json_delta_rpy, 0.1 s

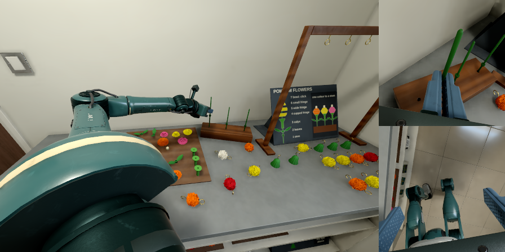R 388 -151 374, 0 0 -100, 0 -100 0, 110. L 549 551 172, 90 7 -42, 8 -100 1, 4. Base. Head 55 32. Camera 81 73 496, 49 69 -54, 82 -58 0

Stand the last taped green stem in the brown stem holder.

{"left": {"position": {"x": 6.9, "y": 9.2, "z": -2.3}, "grip": 0.02}}
